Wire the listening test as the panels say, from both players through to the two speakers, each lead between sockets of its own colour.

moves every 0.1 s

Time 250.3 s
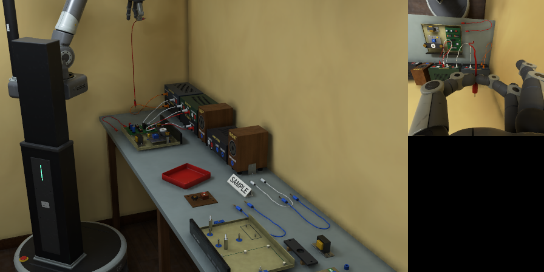C520 R409606999497600505463495593000t500488658i530595676m500509660r470595676e358544914

R503551506
R509560500
R513565497502500500500
R517567496504499501500
R519565495505499502500
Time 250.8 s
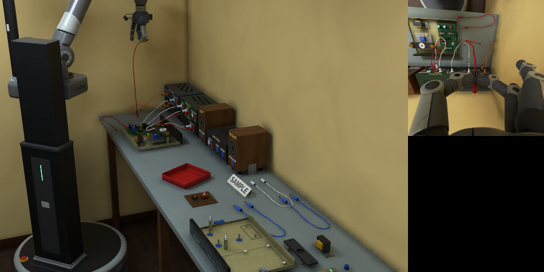C520 R414638999496600507462492592000t500488658i530595676m500509660r470595676e364547917

R521565495506499502500
R523565495507499502500e530516500
R524564495508499502500e534520499
R526564495508499502500e536525500
R526564495507499502500
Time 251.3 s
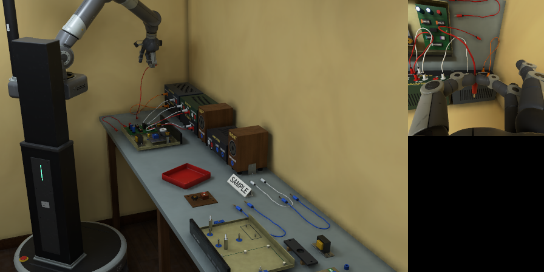C520 R426674999491598518461480590000t500488658i530595676m500508660r470595676e380558919

R526564496507500502500
R527563496507500502500
R527563496506499501500
R527561497504500500500
R524558499
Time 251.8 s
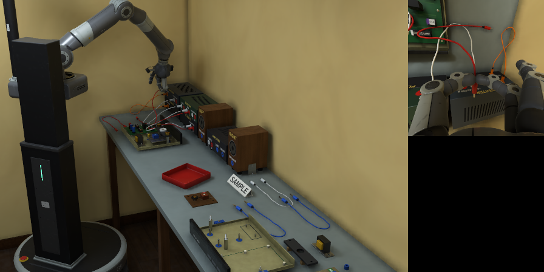C520 R440708999486595527462470587000t500488658i530595676m500508660r470595676e400580920

R519548500501500499500
R514538500
R510525499
R506516500
R503508500t500506497m500490495
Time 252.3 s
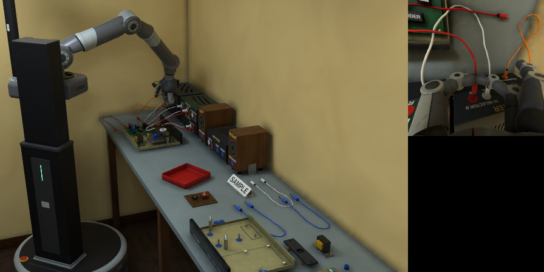C520 R447727999487595527461470587000t500488658i530595676m500508660r470595676e407596923

R501504500t500504498i500499501m500494497r500499501
Rt500503498i500501500m500495497r500501500
hold
Ri500502499r500502499
Ri500502499
Ri500502499r500502499
R502499501t500503499i500504498m500496498r500504498
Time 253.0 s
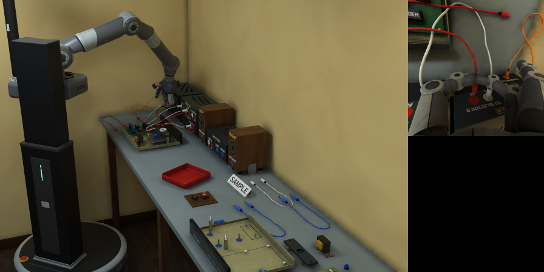C520 R447728999487595528461470587000t500487658i530597675m500508660r470597676e407597923

R504498501501500500500t500502499i500507497m500497498r500507497
R504499501i500509495r500508495
R504500501i500508495r500508495
R503501502i500506496r500506496
R503502502i500504497r500505497
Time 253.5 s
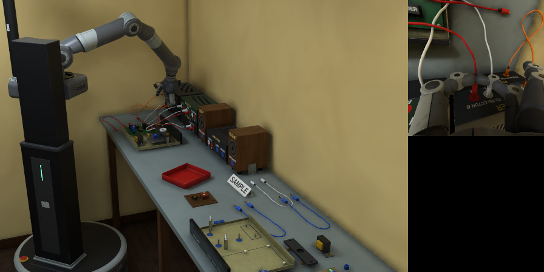C520 R449727999487595528462469587000t500487658i530607670m500508660r470607670e408599923

R503500501501500498500
R502497500502500496500
R502494500502500496500
R502494500502501496500
R502495500502501495500
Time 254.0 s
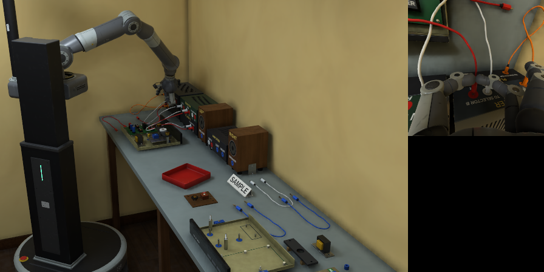C520 R450726999492595531460469586000t500487658i530609668m500509660r470609668e407596922

R502495499502501495500t500503498i500501500m500496498
R503497500502501495500i500500501r500499501
R504498501503501494500i500499501
R505499502502500495500m500495498
R505499501i500497502r500498501
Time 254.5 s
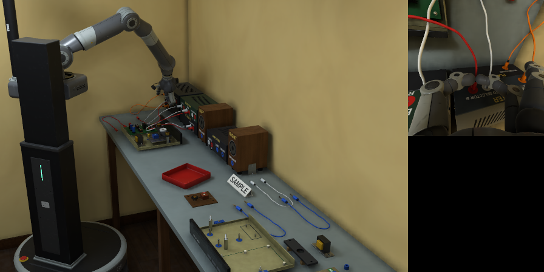C520 R451725999502594535459469586000t500486659i530608669m500509660r470609669e406591921

R507499502r500498501
R509499503i500498501r500498501
R510498503i500498501r500498501
R510498503
R510497504
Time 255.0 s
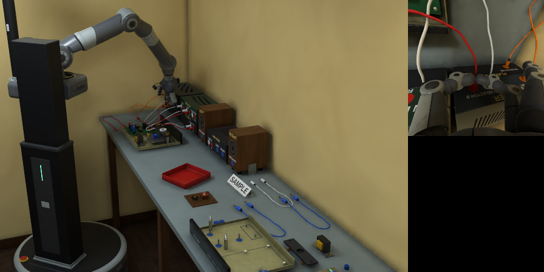C520 R452725999501594535458469586000t500486659i530606671m500509660r470606671e406593922

R512496504
R514496505
R516496506
R518495507501500498500
R521495508
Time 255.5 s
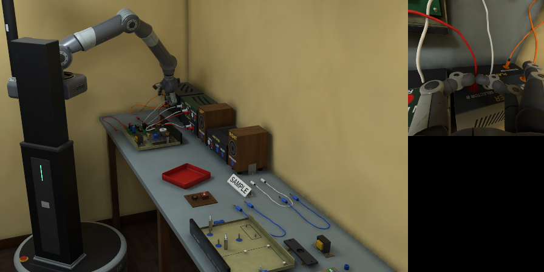C520 R452725999500594534459469586000t500486659i530606671m500509660r470605671e407594922

R502502501500500500500
hold
hold
hold
R503500502
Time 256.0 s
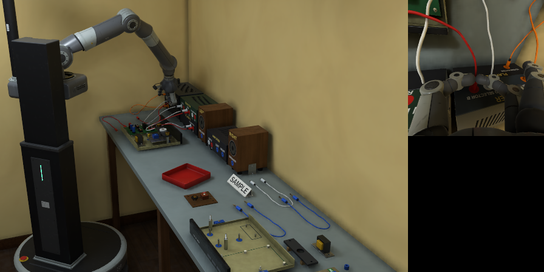C520 R452726999500594534460469586000t500486658i530606671m500509660r470605671e407594922

R502500502
hold
R501500501t500502499i500502498m500497498r500503498
R498500500t500498499i500510493m500503499r500511493
R497500500t500495500i500515489m500508500r500517488
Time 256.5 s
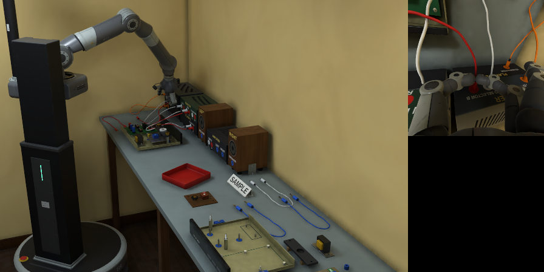C520 R452726999500594534459469586001t500486658i530611667m500510660r470612667e407593922

Rt500494500i500513491m500509500r500516488
R497499498500498500500t500495500i500509494
R494497496499496500500i500506496m500503500
R486494492498490500500i500503497
R474493490497482500500
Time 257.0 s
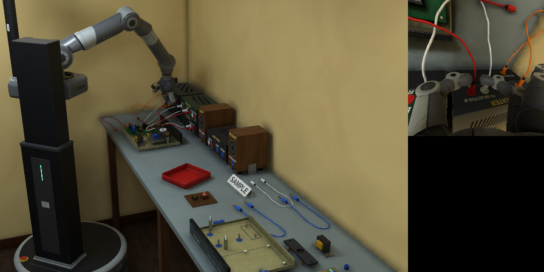C520 R447724999497595532449471581014t500480658i530622659m500518660r470624657e406591920

R463497492495473500500i500502498
R457504497493465499500
R455511503492461498500
R456515507493459497500
R458519510493459496500
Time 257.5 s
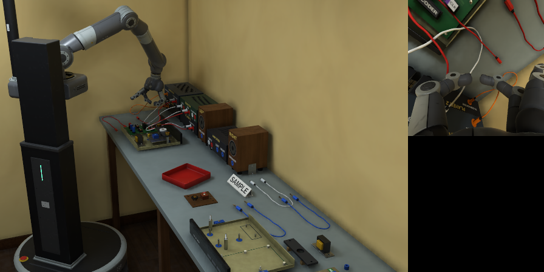C520 R424729999485598514407481532014t500480658i530623659m500518660r470624657e403590925

R461521512494460495500
R464524516495462495500
R466525518496464494500
R473523518498471495500
R480519516499479496500
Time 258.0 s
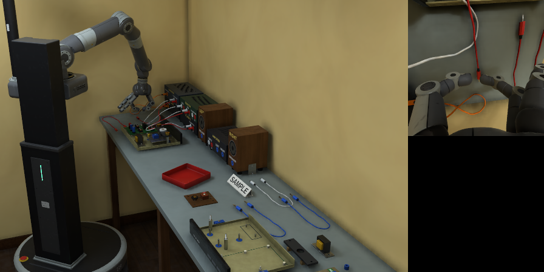C520 R406741999491600498405491469014t500480658i530623659m500518660r470624657e395599942

R489513512500487497500
R495507507500494499500
R498503503500498500500
hold
R500500500
hold
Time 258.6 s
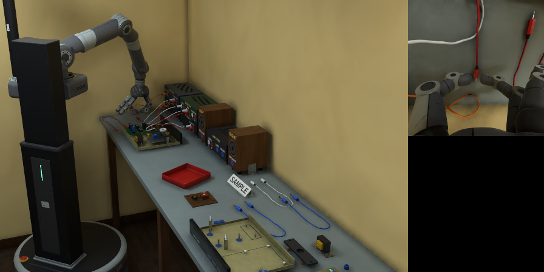C520 R404744999493600497408493461014t500480658i530623659m500518660r470624657e393603946

hold
R500501499
R499503497
R498509496500500499500
R498514495
R498517495
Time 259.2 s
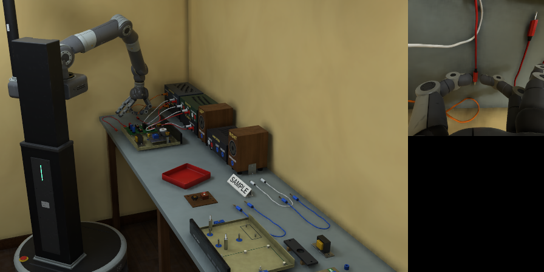C520 R403748999494600497408493461014t500480658i530623659m500518660r470624657e393605947

R499518497t500502500i500502498m500498500
R500514498t500505500m500495500
R500509499
R500504500t500504500m500495500
Rt500504500m500495500
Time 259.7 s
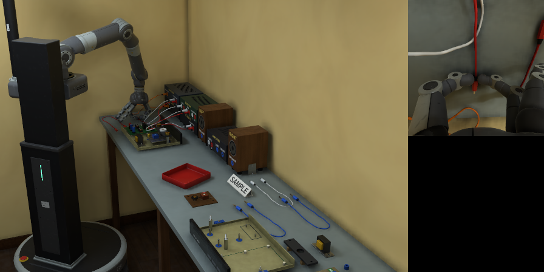C520 R403755999494600497408493461005t500484658i530622660m500513660r470624657e393609948

Rm500495500
Rt500501500m500495500
Rt500501499i500502498m500497498r500499501
R500499500t500502498i500499501m500496497r500494505
R500495500t500504498i500496503m500495497r500493506
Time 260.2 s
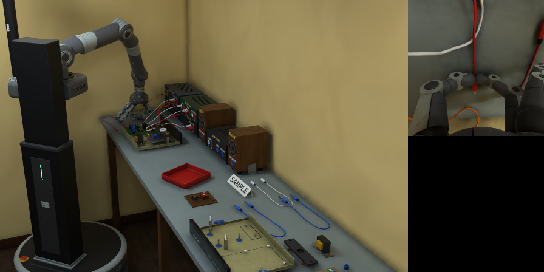C520 R403755999494600497408493461000t500486658i530621660m500509660r470623658e393609948

R500490500i500494505r500492506
R500486500i500493505r500492506
R500484500i500492506r500492506
R500486500r500492505
R500489500i500493504r500492505
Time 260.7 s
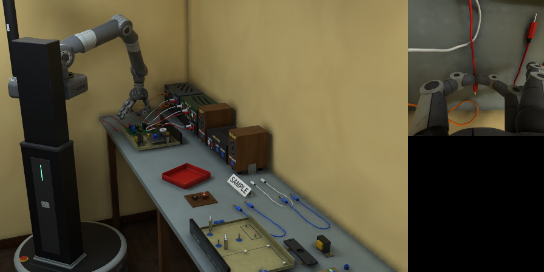C520 R403748999494600497408494461000t500487658i530611668m500509660r470611668e393604946

R500494500i500496503r500492505
R500498500i500496502r500492505
Ri500496502r500492504
Ri500499500
Ri500497502
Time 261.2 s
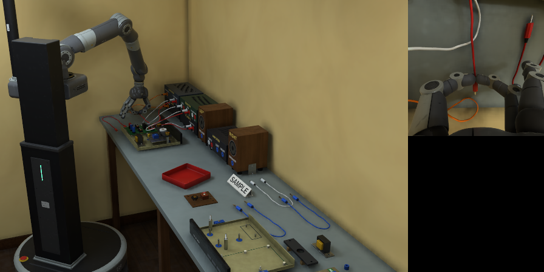C520 R403746999494600497408493461000t500487658i530604672m500509660r470599674e393602946

R500496500i500496502
R500491500
R499478500500502500500
R499463499500504500500i500498501
R501448498499508500500i500497501r500499501
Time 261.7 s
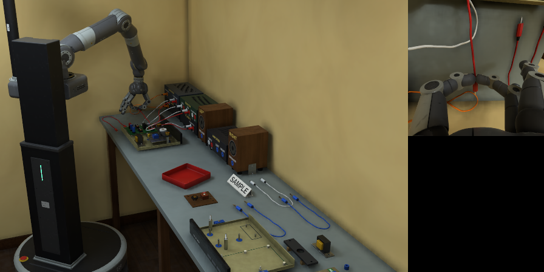C520 R403736999494600498407494463000t500487658i530600674m500509660r470598674e392595943

R502438496498514500500m500494496
R505434494498520499500t500504498i500497501m500493496r500498501
R508434491498524500500t500505497i500498501m500491495r500498501
R513439486497528500500t500505497i500498501m500491495r500498501
R519445481496531500500t500506497m500490494
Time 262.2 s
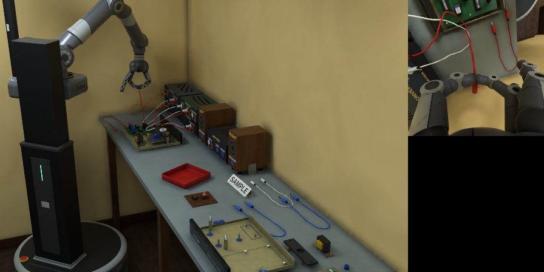C520 R407702999495600497400495502000t500487658i530596676m500508660r470596676e384571933

R528459476496534501500t500507496m500489493
R536474470496537501500r500499500
R543494467496536502500
R547511467496534502500
R547526468496532502500
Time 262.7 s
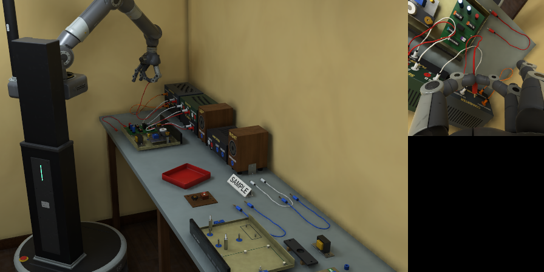C520 R427692987490599495423495563000t500487658i530596676m500508660r470594676e386567925

R545535471497528502500
R544541473498524501500
R543545475499521501500
R538544479499516501500
R532539483499510500500
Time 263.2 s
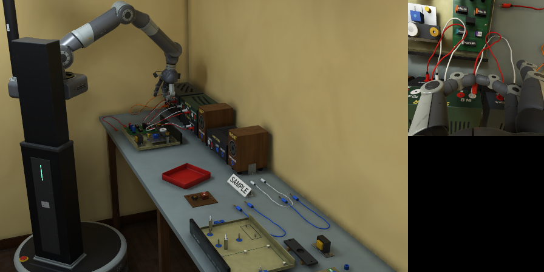C520 R450714973484599497458496591000t500488657i530596676m500508660r470595676e402586924

R523529489500505499500
R516521492
R510514495i500499500m500489494
R506508497t500504498i500498501m500493496r500499501
R503503499t500503499i500499500m500495498r500500501
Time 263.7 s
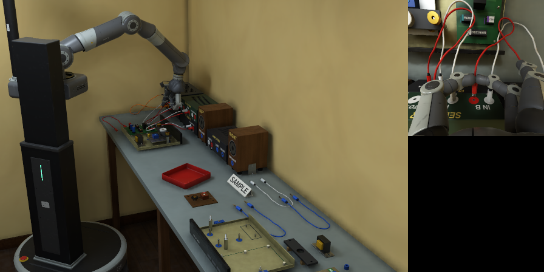C520 R459725968484599497462497593000t500488658i530594676m500508660r470595676e407597923

Ri500501500r500501500
R500500500i500503499m500495497r500502499
hold
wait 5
R500499501i500502499m500495498r500502499
R502499502t500502499i500504498m500496498r500505498
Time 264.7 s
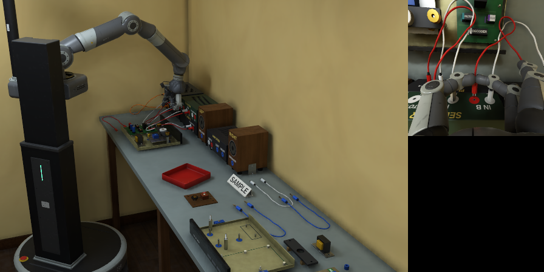C520 R459725969485599497462497592000t500487658i530597675m500508660r470597675e407597923

R504500502500499501500i500507496r500507496
R504501502i500508495r500508495
R504502502i500508496r500507496
R503502502i500506497r500506496
R503501501501500498500i500504498r500504498
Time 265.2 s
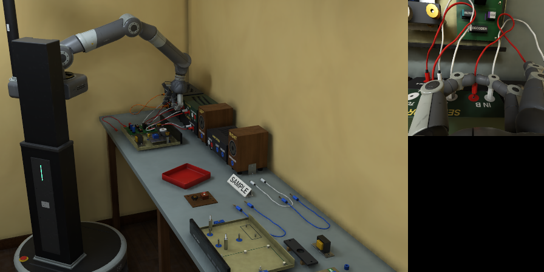C520 R461726970484599497461496592000t500487658i530608670m500508660r470607670e408600924

R503499501504499490500
R502497501507498483500
R501495501508497482500
R502497501507497484500i500501499r500501499
R504499501505498488500
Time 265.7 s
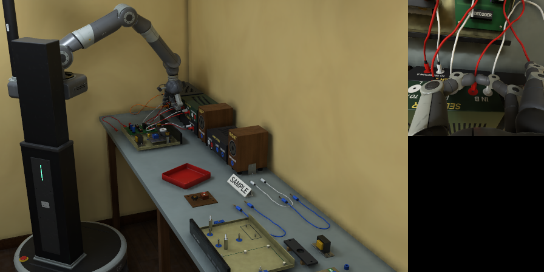C520 R462725970509599508457497590000t500486659i530609669m500509660r470609669e403586922

R505499503503499494500
R507498504i500499501r500499501
R508499503i500497502r500497502
R509498504i500496502r500496502
R510498505r500497502
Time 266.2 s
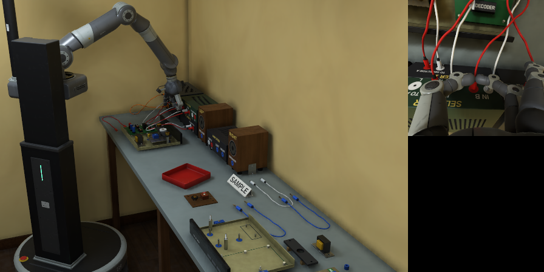C520 R464725970513599510457496590000t500486659i530607670m500509661r470607670e402585922

R512498506
R514497507
R513497506
R515496507
R517495508
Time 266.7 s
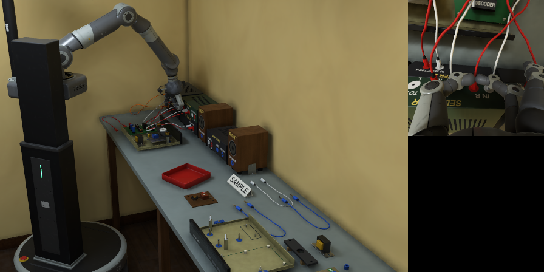C520 R465726971512599510457496590000t500486659i530606670m500509661r470606671e403586922

R519495508
R521495509
R502502501500500500500
hold
hold
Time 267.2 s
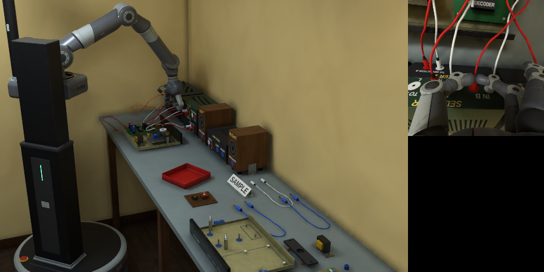C520 R465726971512599509458496591000t500486658i530606670m500509660r470606671e403586922

hold
hold
hold
R500500501i500501500m500496498
R498500500t500500499i500508495m500501499r500507495
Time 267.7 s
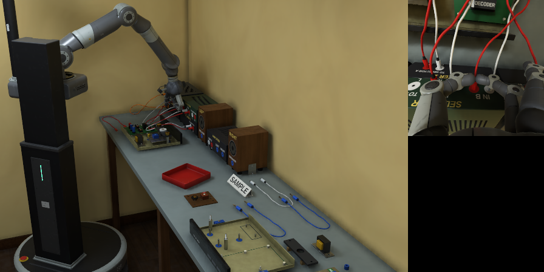C520 R465726971512599510458496591000t500486659i530606670m500509660r470606671e403586922

Rt500496499i500513491m500506499r500515489
R497500499t500494500i500515489m500508500r500516489
R496497498t500494500i500512491m500508501r500512491
R494492496i500507494r500506495
R488482492500501500500m500502500
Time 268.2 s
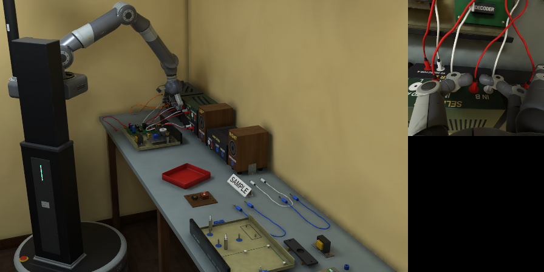C520 R463724970512599510458496590013t500481658i530624658m500517660r470624658e402583921

R481474488500506500500
R481473488500520501500
R483477490499533502500
R486481492499540502500
R488484493499542502500
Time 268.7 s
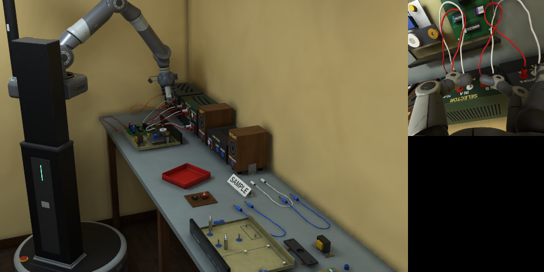C520 R454712964514599504501496600014t500480658i530624657m500518660r470624657e389569924

R490485494500541502500
R490487495500541502500
R491488495500541501500
R492490496500541501500
R492490496501541501500
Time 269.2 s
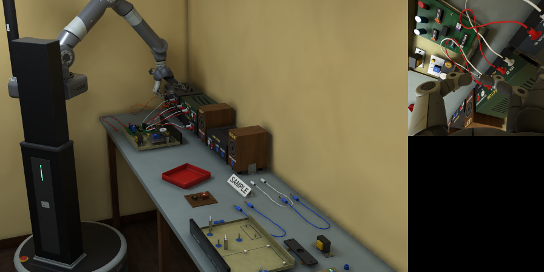C520 R448704961511599495572496569014t500480658i530624657m500518660r470624657e378566933

R493491496501541501500
R493492496501542501500
R493492496501542500500
R493493497501541500500
R494494497501541500500
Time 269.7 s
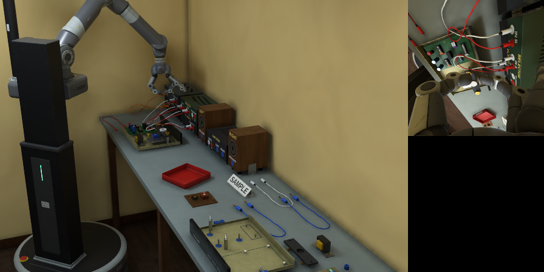C520 R444700959504600492600495496014t500480658i530624657m500518660r470624657e371566939

R495496498501541500500
R495497499501541499500
R496498500501541499500
R497500501501541499500
R499503502501542499500
